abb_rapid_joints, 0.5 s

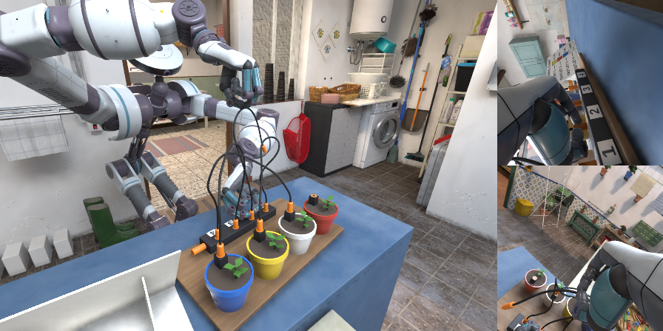R joints -6 131 63 102 82 -67 59, 814 -242 348, 18 -2 -98, 98 -9 18, 0, tips 24 48 134, 28 65 136, 9 55 79. L joints 117 18 -89 94 30 -25 -15, 856 -258 58, 86 -26 -43, 24 97 -10, 0, tips 22 -44 132, 27 -70 135, 9 -56 78. Torso joints 285. Base. Camera 1166 -744 455, -51 76 -39, 83 56 0
T_ROB_R: MoveAbsJ [-6.4,131.3,62.7,102.2,81.7,-66.6,59.2], vmax, fine, tool0;
T_ROB_R: g_MoveTo 0.0;
T_ROB_R: Set_thumb [24.3,48.2,134.3];
T_ROB_R: Set_index [27.7,64.9,136.0];
T_ROB_R: Set_middle [9.1,55.4,79.0];
T_ROB_L: MoveAbsJ [116.8,18.4,-89.1,93.8,30.0,-25.0,-15.0], vmax, fine, tool0;
T_ROB_L: g_MoveTo 0.0;
T_ROB_L: Set_thumb [22.4,-43.6,132.2];
T_ROB_L: Set_index [27.2,-69.7,135.0];
T_ROB_L: Set_middle [8.7,-56.0,78.5];
Set_torso [285.3];
Set_base [0.0,0.0,0.0];

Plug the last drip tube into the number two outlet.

T_ROB_R: MoveAbsJ [-6.3,131.3,62.7,102.2,81.7,-66.7,59.2], vmax, fine, tool0;
T_ROB_R: Set_thumb [28.2,71.0,119.3];
T_ROB_R: Set_index [32.6,44.2,121.0];
T_ROB_R: Set_middle [9.1,55.4,79.2];
T_ROB_L: MoveAbsJ [116.8,19.1,-88.7,95.5,29.7,-26.1,-14.7], vmax, fine, tool0;
T_ROB_L: g_MoveTo 12.1;
T_ROB_L: Set_thumb [23.5,-34.2,133.2];
T_ROB_L: Set_index [25.1,-80.9,135.1];
T_ROB_L: Set_middle [8.7,-54.0,86.5];
Set_base [0.1,0.1,0.0];
